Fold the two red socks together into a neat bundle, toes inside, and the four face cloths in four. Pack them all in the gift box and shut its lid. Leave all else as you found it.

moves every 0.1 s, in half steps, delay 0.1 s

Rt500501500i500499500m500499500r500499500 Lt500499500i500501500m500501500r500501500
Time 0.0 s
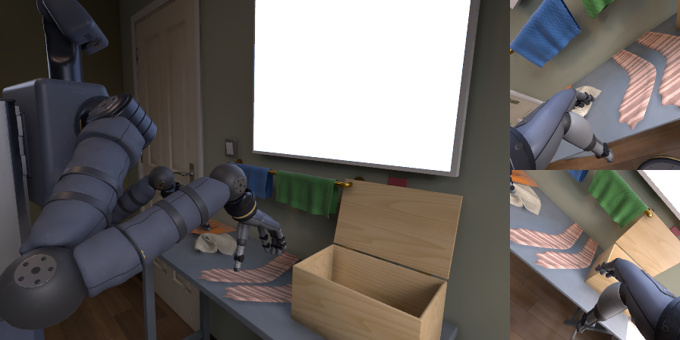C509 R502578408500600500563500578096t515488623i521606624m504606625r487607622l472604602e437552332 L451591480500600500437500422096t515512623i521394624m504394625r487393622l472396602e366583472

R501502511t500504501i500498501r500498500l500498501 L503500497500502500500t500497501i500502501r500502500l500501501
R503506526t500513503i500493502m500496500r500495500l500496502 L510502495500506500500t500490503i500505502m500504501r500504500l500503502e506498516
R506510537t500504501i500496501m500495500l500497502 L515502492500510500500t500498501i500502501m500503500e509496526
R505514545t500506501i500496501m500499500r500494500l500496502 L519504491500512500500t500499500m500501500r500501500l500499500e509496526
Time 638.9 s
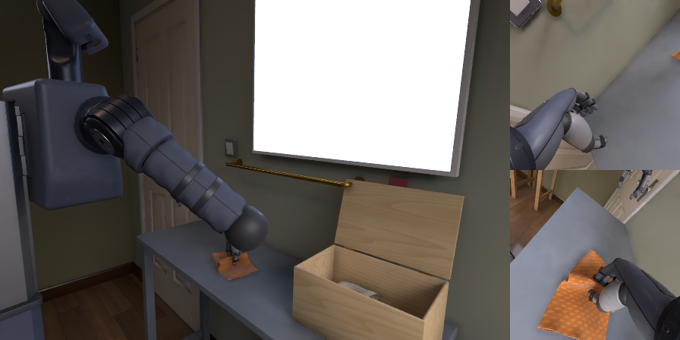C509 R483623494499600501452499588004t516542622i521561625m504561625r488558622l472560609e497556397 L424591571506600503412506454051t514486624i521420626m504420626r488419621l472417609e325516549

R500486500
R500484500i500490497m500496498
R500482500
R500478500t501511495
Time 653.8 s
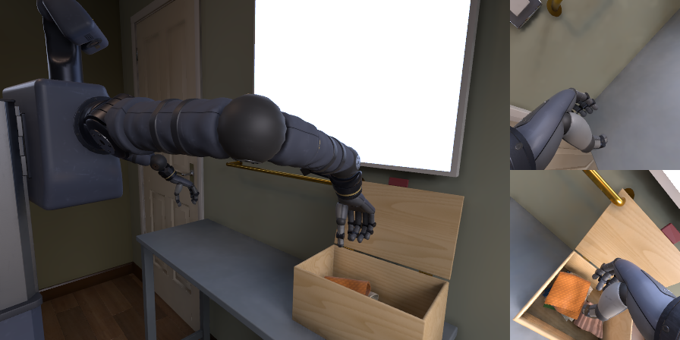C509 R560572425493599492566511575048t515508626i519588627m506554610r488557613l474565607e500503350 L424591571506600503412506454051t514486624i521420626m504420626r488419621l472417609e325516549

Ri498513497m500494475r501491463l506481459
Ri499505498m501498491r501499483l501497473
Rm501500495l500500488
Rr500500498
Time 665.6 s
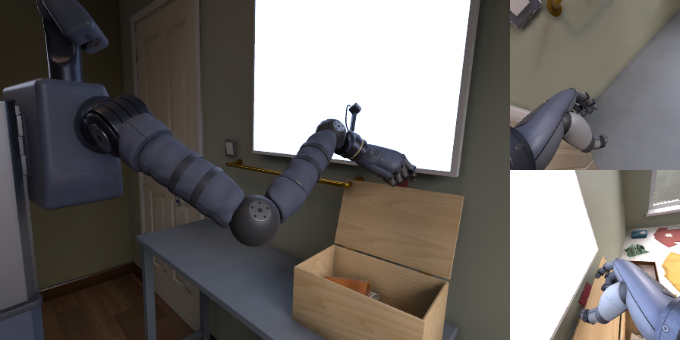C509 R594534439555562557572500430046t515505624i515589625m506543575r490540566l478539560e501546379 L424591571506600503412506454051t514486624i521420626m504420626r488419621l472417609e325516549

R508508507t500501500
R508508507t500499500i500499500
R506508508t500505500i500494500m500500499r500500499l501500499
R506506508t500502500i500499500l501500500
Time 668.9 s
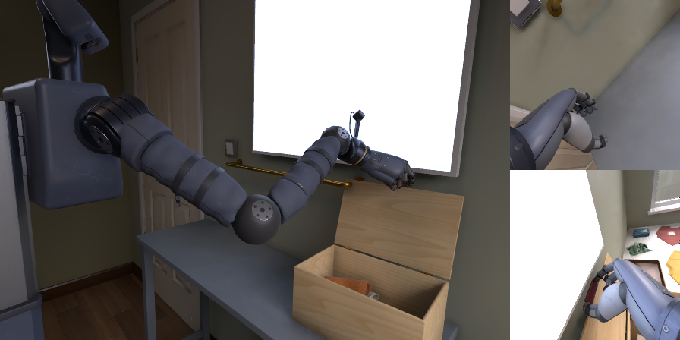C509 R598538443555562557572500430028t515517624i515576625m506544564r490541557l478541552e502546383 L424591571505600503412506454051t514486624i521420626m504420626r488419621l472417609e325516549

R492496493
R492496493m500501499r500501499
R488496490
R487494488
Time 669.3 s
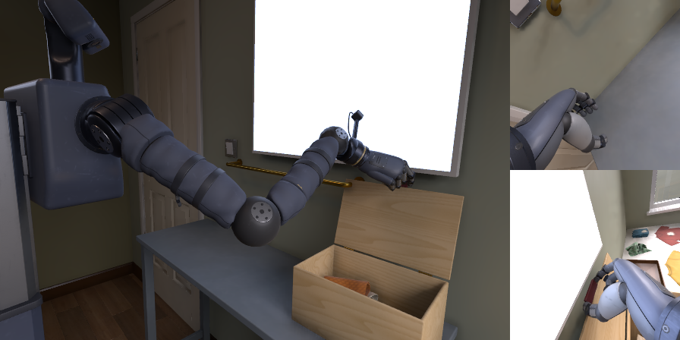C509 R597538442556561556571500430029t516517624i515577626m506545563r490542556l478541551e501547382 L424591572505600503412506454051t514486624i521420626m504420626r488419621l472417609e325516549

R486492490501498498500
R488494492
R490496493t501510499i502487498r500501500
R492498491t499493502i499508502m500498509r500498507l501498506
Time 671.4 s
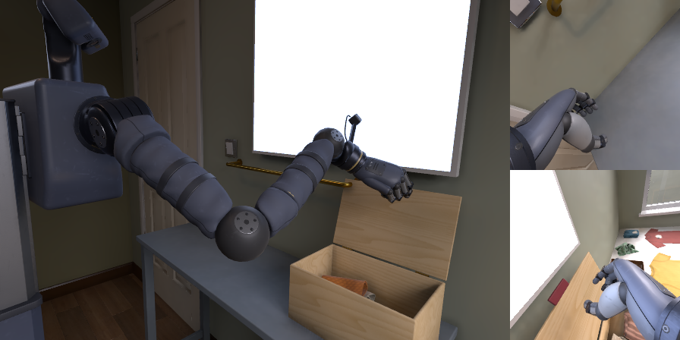C509 R589543427552568551570500429022t515521624i515573626m506543574r490540566l478539559e496548369 L424591571506600503412506454051t514486624i521420626m504420626r488419621l472417609e325516549

R505522476492500506500e498490485
R508524473491502508500
R510524472491502508500
R512528472491500510500
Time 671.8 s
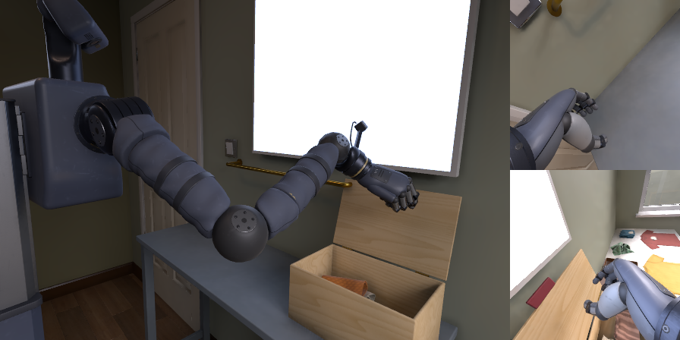C509 R590548421548574547570500429022t515521624i515573626m506543574r490540566l478539559e495547366 L424591571506600503412506454051t514486624i521420626m504420626r488419621l472417609e325516549

R513530470491500510500
R515530471491502510500
R515528471491502510500
R516530473491500510500
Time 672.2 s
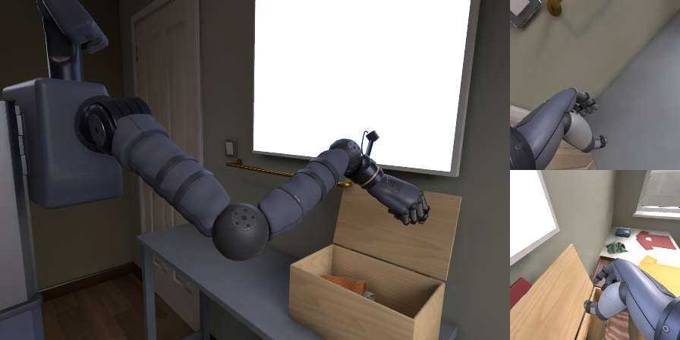C509 R593555415543580541570500428022t515521624i515573626m506543574r490540566l478539559e496546365 L424591571506600503412506454051t514486624i521420626m504420626r488419621l472417609e325516549

R516534475491500510500
R518534476491502508500
R517532478491502508500
R516532480491500510500
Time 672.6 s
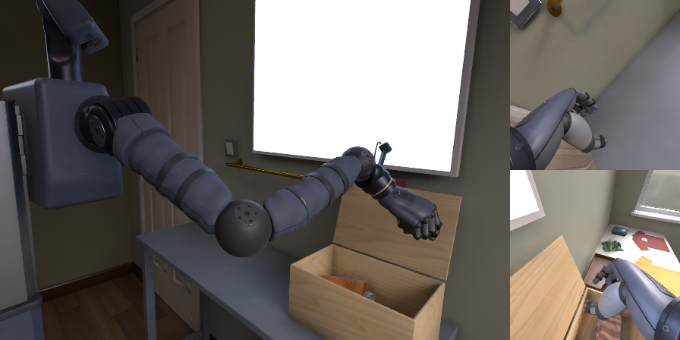C509 R597562409537586536569500428022t515521624i515573626m506543574r490540566l478539559e497544366 L424591571506600503412506454051t514486624i521420626m504420626r488419621l472417609e325516549

R518532482491500508500
R517534484491500508500
R517534484491500508500
R517534484491500508500
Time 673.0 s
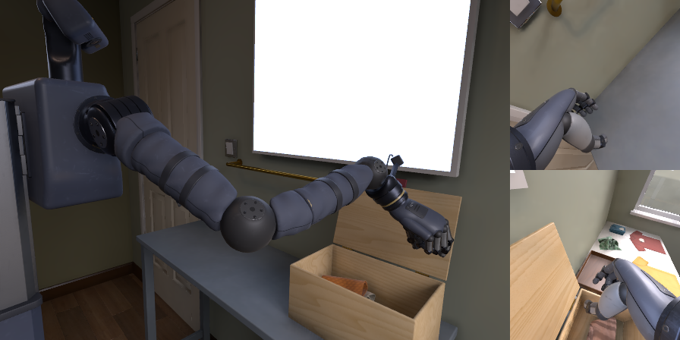C509 R600570404531590530569500428022t515521624i515573626m506543574r490540566l478539559e499543368 L424591571506600503412506454051t514486624i521420626m504420626r488419621l472417609e325516549

R514534487491500508500
R512534489494500507500
R511532491494500505500
R508530494495500503500
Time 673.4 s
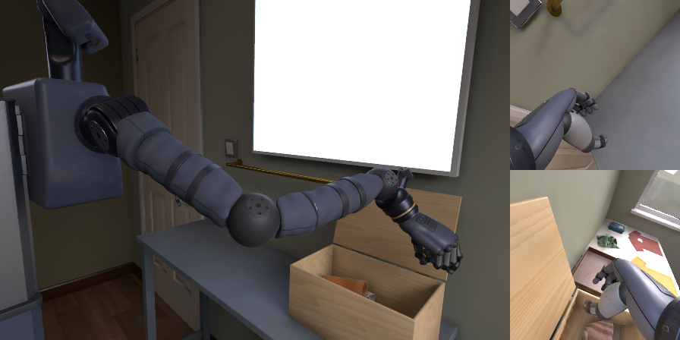C509 R603578401525594524569500428022t515521624i515573626m506543574r490540566l478539559e501543373 L424591571506600503412506454051t514486624i521420626m504420626r488419621l472417609e325516549

R503530497497500503500
R500530500
R502526501
R500524500498502501500e501502504
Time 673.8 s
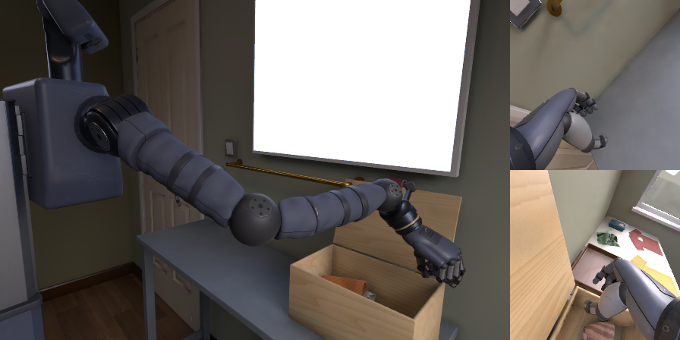C509 R604585400523595522570500428022t515521624i515573626m506543574r490540566l478539559e501544376 L424591571506600503412506454051t514486624i521420626m504420626r488419621l472417609e325516549

R500524500
R500522500
R500518500
hold
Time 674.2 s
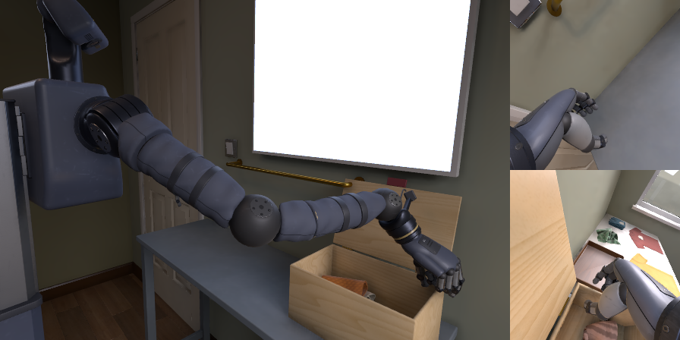C509 R605590400522595521569500427022t515521624i515573626m506543574r490540566l478539559e501545377 L424591571505600503412506454051t514486624i521420626m504420626r488419621l472417609e325516549

R500502500
hold
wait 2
R501500496
R504500495
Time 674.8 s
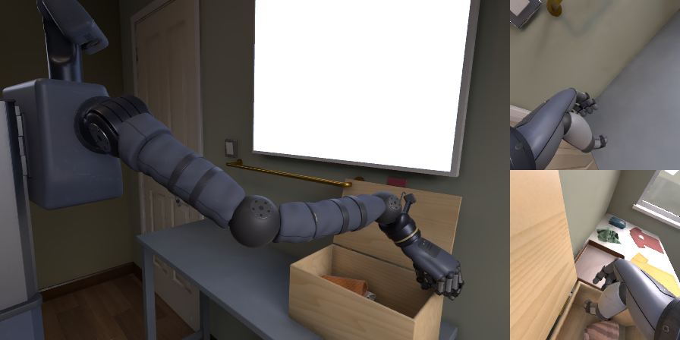C509 R605591400522595521569500428022t515521624i515573626m506543574r490540566l478539559e501545377 L424591571506600503412506454051t514486624i521420626m504420626r488419621l472417609e325516549

R506498495
R506498495
R504500493
R505500491
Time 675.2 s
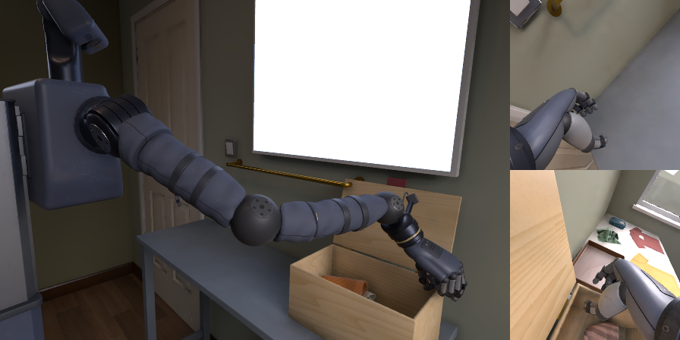C509 R606591399522595521569500428022t515521624i515573626m506543574r490540566l478539559e502545378 L424591571506600503412506454051t514486624i521420626m504420626r488419621l472417609e325516549

R507500490
R507500492
R507500492
R507498492
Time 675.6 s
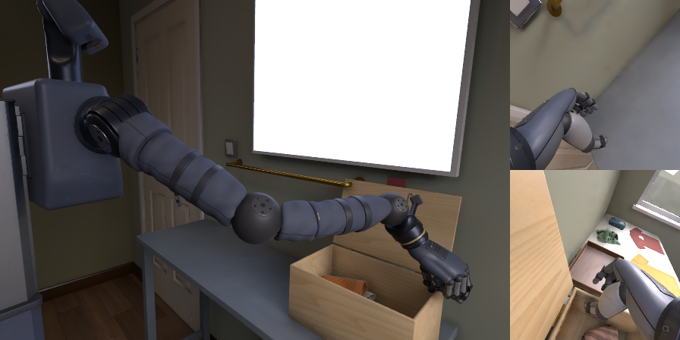C509 R607592397522595521569500428022t515521624i515573626m506543574r490540566l478539559e502544378 L424591571506600503412506454051t514486624i521420626m504420626r488419621l472417609e325516549

R507498492t500501500
R507500490
R507500490t500504500i500499500
R510500488t501506500
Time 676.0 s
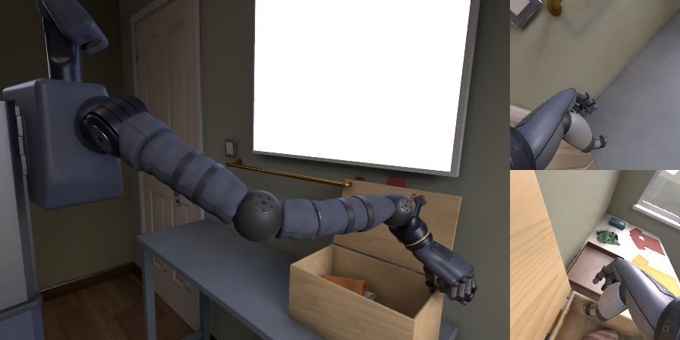C509 R609591396522595521569500428026t515517625i515573626m506543574r490540566l478539559e503543379 L424591572506600503412506454051t514486624i521420626m504420626r488419621l472417609e325516549

R510500488t501508500
R507500490t501509499
R507500490t500509499
R507500490
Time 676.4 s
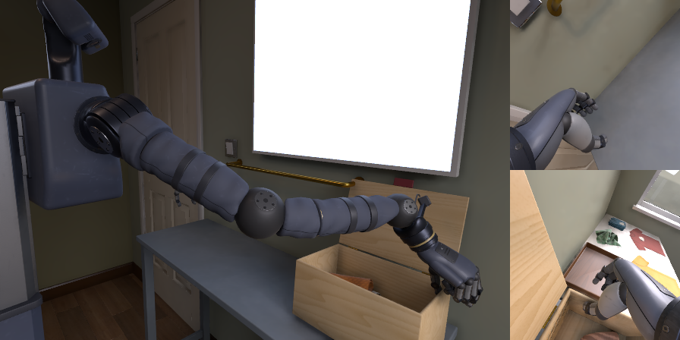C509 R610591394522595521569500428025t516518625i515572626m506543574r490540566l478539559e504542380 L424591571506600503412506454051t514486624i521420626m504420626r488419621l472417609e325516549

R505500491t499506499
R504500495t499500500
R503498497
Rt500499500
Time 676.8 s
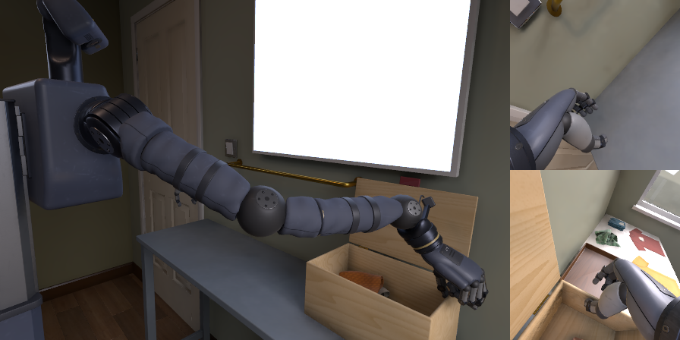C509 R611591392522595521569500428019t515523624i515572626m506543574r490540566l478539559e504541380 L424591571506600503412506454051t514486624i521420626m504420626r488419621l472417609e325516549

hold
hold
hold
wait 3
R498500501
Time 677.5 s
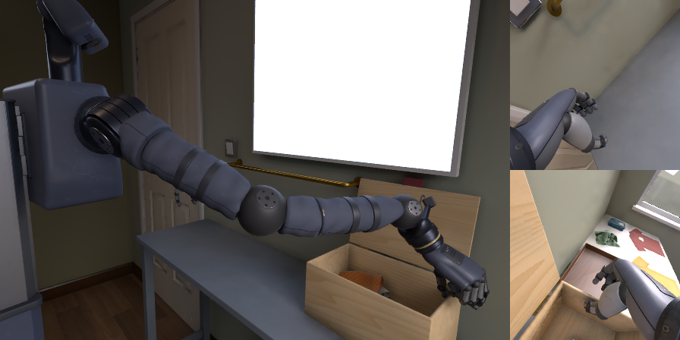C509 R612591392522595521569500428021t515522624i515572626m506543574r490540566l478539559e505541381 L424591571506600503412506454051t514486624i521420626m504420626r488419621l472417609e325516549

R495500503t500499500i500500499
R493496504t500499500
R492494506i500501500
R493492504t500499500
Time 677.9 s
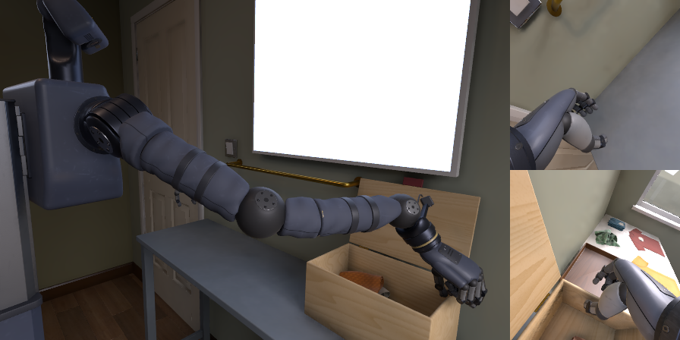C509 R610591393522595521569500427021t515521624i515572625m506543574r490540566l478539559e504542380 L424591571505600503412506454051t514486624i521420626m504420626r488419621l472417609e325516549

R493490504t500498500i500502500
R493482502
R494474500t500497500i500503500
R492468500t500497500
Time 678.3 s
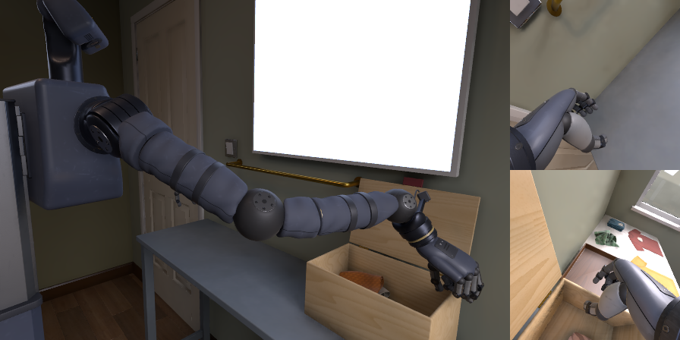C509 R609588393522595521569500427024t515520624i515574625m506543574r490540566l478539559e503542377 L424591571505600503412506454051t514486624i521420626m504420626r488419621l472417609e325516549

R490466499499502502500t500496500i500504500
R485472500t500496500
R480480503499502504500i500503500
R469486507t500495500i500505500
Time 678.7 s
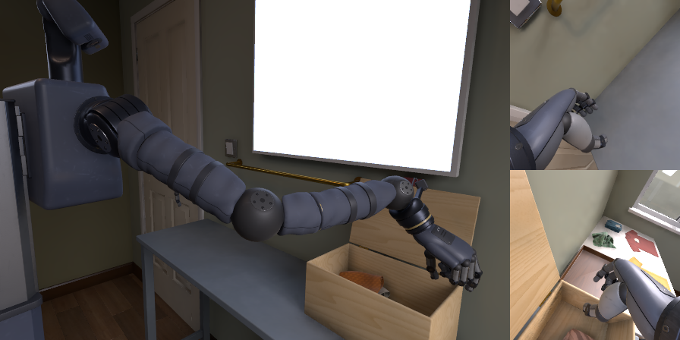C509 R606581393522595520568500427030t515515624i515578625m506543574r490540566l478539559e503541374 L424591571506600503412506454051t514486624i521420626m504420626r488419621l472417609e325516549

R457488510497500503500t500497500
R446488513495502503500t500493500i500507500e482502463
R439488517497502503500t501497500i500503500e482500463
R436492521498502506500t501492500i500508500e480504469
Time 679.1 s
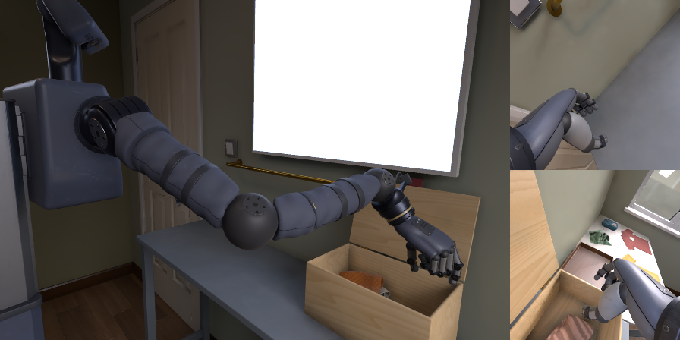C509 R596578396520596517567499426039t515510624i515585625m506543574r490540566l478539559e499542367 L424591571505600503412506454051t514486624i521420626m504420626r488419621l472417609e325516549

R436496521496502505500t500496500i500503500
R441498518496502505500t500491500i500508500
R445500517498502506500t500496500i500503500
R448504514498502506500t500492500i500508500
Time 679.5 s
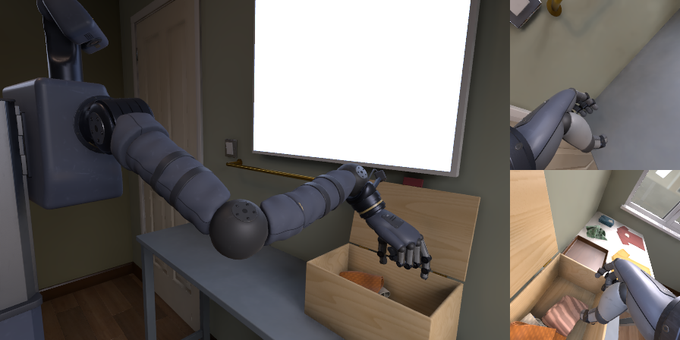C509 R582577400518597515566500425050t515502625i515592626m506543574r490540566l478539559e495543361 L424591571505600503412506454051t514486624i521420626m504420626r488419621l472417609e325516549

R448510514496504505500t500496500i500504500
R450514512t500493500i500507500
R455516512497502503500
R462518510497502503500t500496500i500504500e492508493
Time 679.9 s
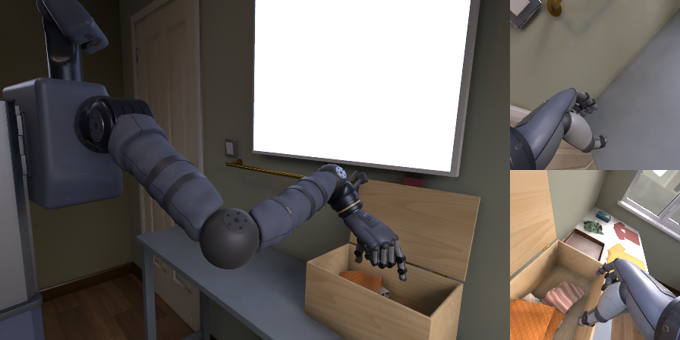C509 R571580403516598513564500423062t515494625i515600625m506543574r490540566l478539559e491546359 L424591571505600503412506454051t514486624i521420626m504420626r488419621l472417609e325516549

R471520508499502504500
R482518505
R489516501499500502500
R496516501
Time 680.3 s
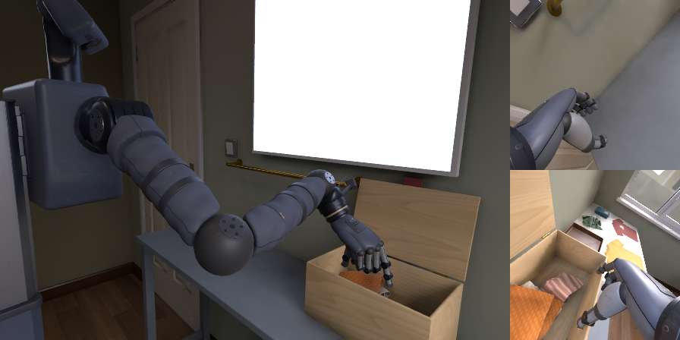C509 R565584404514598512563500422065t515492624i515602625m506543574r490540566l478539559e489548358 L424591571506600503412506454051t514486624i521420626m504420626r488419621l472417609e325516549

R498518501
R498518499
R498516499
R498514499
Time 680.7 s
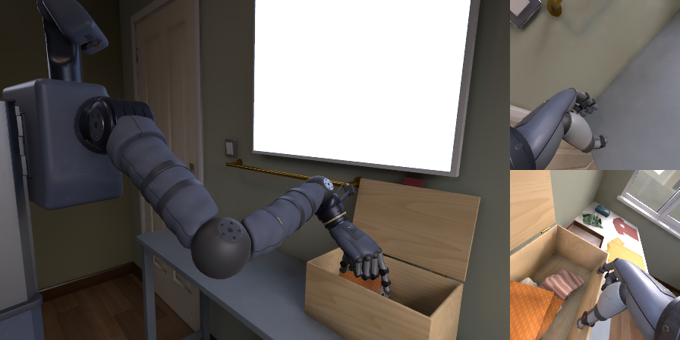C509 R564588404513598511563500422065t515492624i515602625m506543574r490540566l478539559e488550358 L424591571506600503412506454051t514486624i521420626m504420626r488419621l472417609e325516549

R500514500
R500512500
R500510500
hold
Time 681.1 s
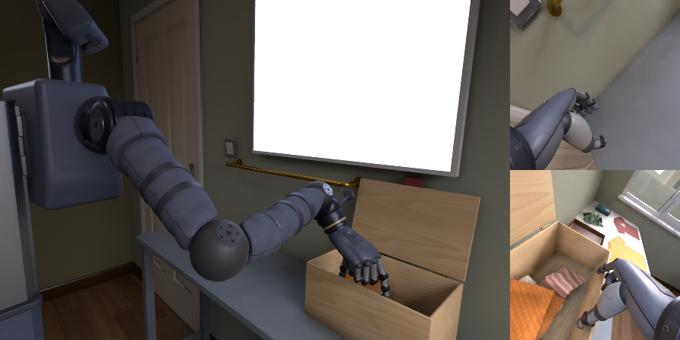C509 R564591404513598512563500422065t515492624i515602625m506543574r490540566l478539559e487551358 L424591571506600503412506454051t514486624i521420626m504420626r488419621l472417609e325516549

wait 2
R498500499
hold
R497500497
R495500494
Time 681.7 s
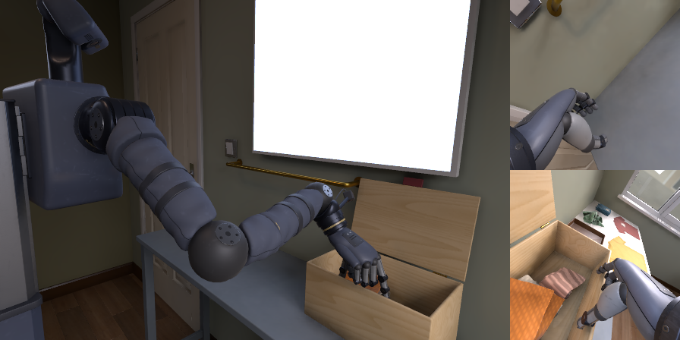C509 R564591404513598512563500422065t515492624i515602625m506543574r490540566l478539559e487551358 L424591571506600503412506454051t514486624i521420626m504420626r488419621l472417609e325516549

R493500494
R493500494500502500500
R493500494
R493500494
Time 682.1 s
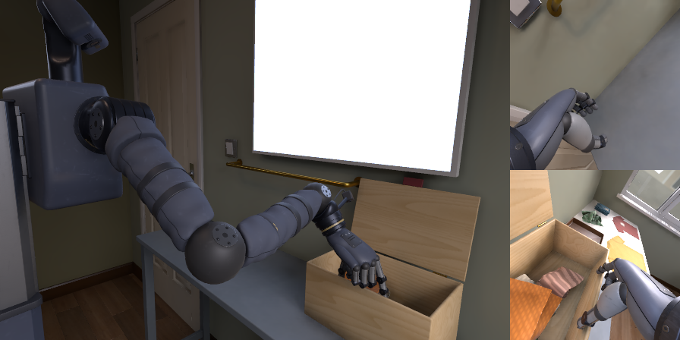C509 R563591403514598512563500422065t515492624i516602625m506543574r490540566l478539559e486551357 L424591571506600503412506454051t514486624i521420626m504420626r488419621l472417609e325516549

R492500491
R490500491i498500500
R490500491
R491500489
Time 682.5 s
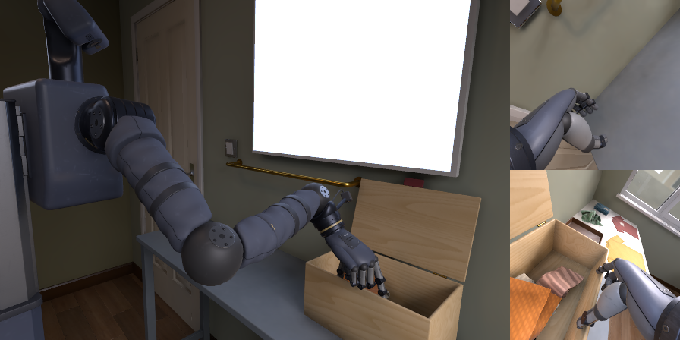C509 R562591402514598512563500422065t516492624i516602625m506543574r490540566l478539559e485551356 L424591571505600503412506454051t514486624i521420626m504420626r488419621l472417609e325516549

R491500489498502499500t498499500i497500500
R490500491
R490500491e497494491
R490500491t498501500
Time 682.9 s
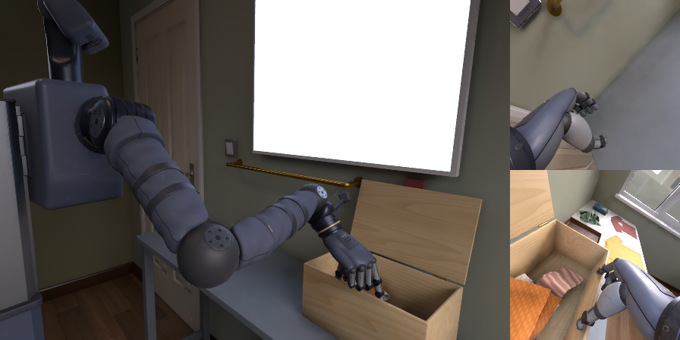C509 R560591400514598511562500422066t516490624i515601625m506543574r490540566l478539559e484551354 L424591572505600503412506454051t514486624i521420626m504420626r488419621l472417609e325516549

R491500489i498502499
R490500491
R490500491t498502501
R492500491i499503499
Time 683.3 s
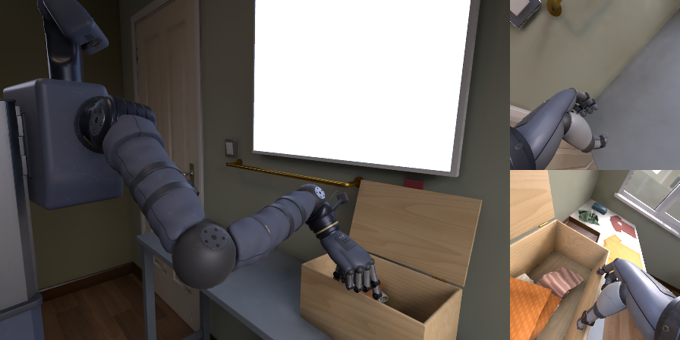C509 R558591398514598511562500422065t516491624i514600625m506543574r490540566l478539559e483551352 L424591571505600503412506454051t514486624i521420626m504420626r488419621l472417609e325516549

R493500494499502502500
R493500494t497502500
Ri499503499
Rt498500500
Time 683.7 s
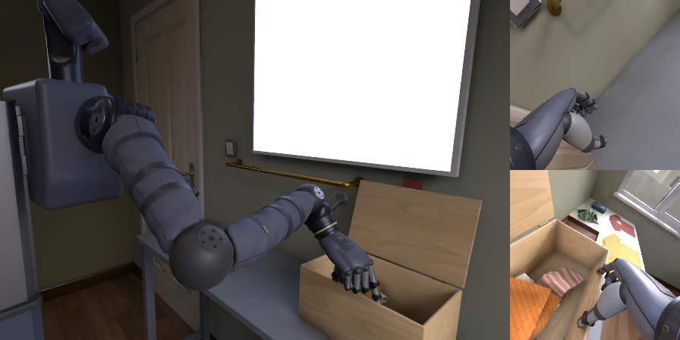C509 R557591398513599511562500421064t515493624i515602625m506543574r490540566l478539559e482551351 L424591571505600503412506454051t514486624i521420626m504420626r488419621l472417609e325516549

hold
Rt498499500
hold
Rt500502501i500497501
R501498498501500498500t500507502i500492502m500500498r500500498l501500498
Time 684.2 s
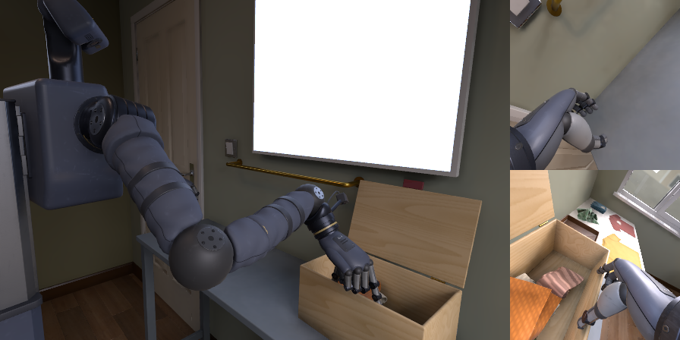C509 R557591397513599511562500421066t515492624i515603625m506543574r490540566l478539559e482551351 L424591571505600503412506454051t514486624i521420626m504420626r488419621l472417609e325516549

R502498501m500500497r500500497
R503498505501500498500t500506501i500494501m500500497r500500497l501500497
R505496506501500498500m500500497r500500497
R506496508503500497500t500503500i500498501m500500497r500500497l500500498
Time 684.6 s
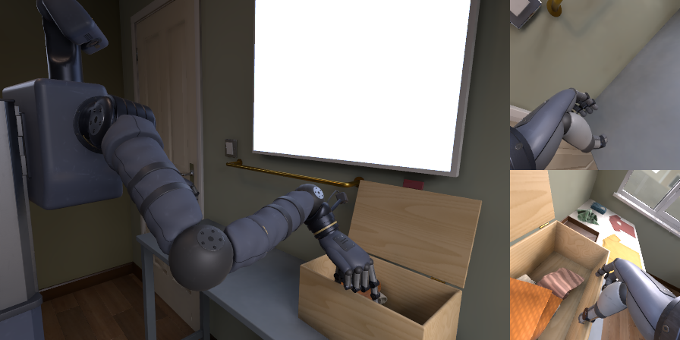C509 R558591398515598511562500421054t515500626i515594627m506543571r490540563l479539557e482551352 L424591571506600503412506454051t514486624i521420626m504420626r488419621l472417609e325516549

R507496510t500496499i500502499m500500504r500500504l500500503
R507498510503500497500t500497498i500501498
R509500513t500498499i500501499r500500504
R511500518503500497500t500501499i500498499l500500501
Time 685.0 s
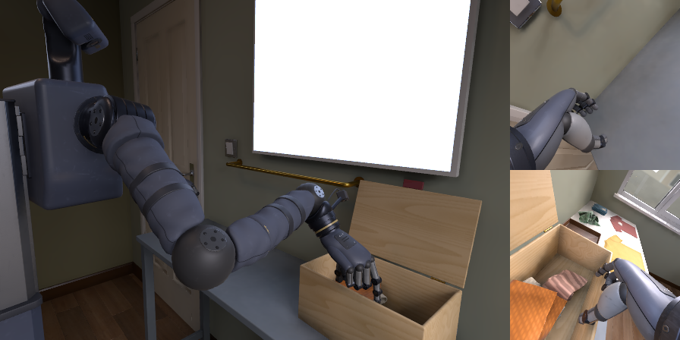C509 R560590400517598513562500421055t515498625i515594626m506543574r490540566l479539559e482551353 L424591571506600503412506454051t514486624i521420626m504420626r488419621l472417609e325516549

R515500521504500495500t500509500i500490500
R514502525504500495500t500510500
R514502529504498495500t500504500i500496500m500500499r500500499
R518502532504498495500i500498500m499500500r500501500e513502520
